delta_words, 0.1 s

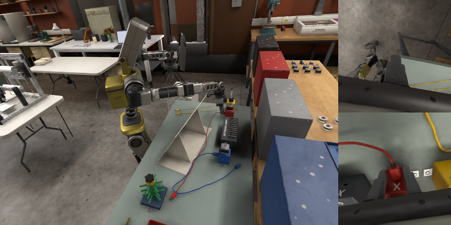R 311 789 1089, 17 98 -14, 33 8 94, 33. L -42 656 1482, 0 100 1, 94 0 -34, 0. Base. Camera 1719, -6 57 82, 99 10 0

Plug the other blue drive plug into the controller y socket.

R left 2 up 7 away 1
